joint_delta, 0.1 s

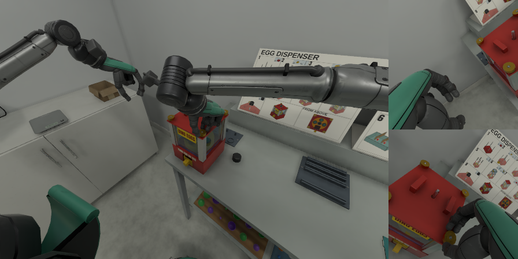R joints 111 -5 -93 91 67 -96 110, 433 167 1025, 3 6 -100, 97 -24 1, 21, tips 15 27 124, 24 62 124, 6 66 124, -10 42 56, -22 41 51. L joints 120 94 -92 105 96 -73 -3, 458 441 1086, 0 -1 -100, -97 25 0, 31, tips 15 -24 125, 24 -70 125, 6 -70 125, -10 -41 66, -22 -39 59. Torso joints 247. Base. Head 25 34. Camera 133 40 1308, 68 35 -65, 42 -91 -5

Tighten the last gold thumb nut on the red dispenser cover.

R492586498588466643298499t501502500i500501501m500501500r500500500l500500500 L499500499500500502500499t500500500i500500500r500500500l501500500 T501 B500500500 E499500
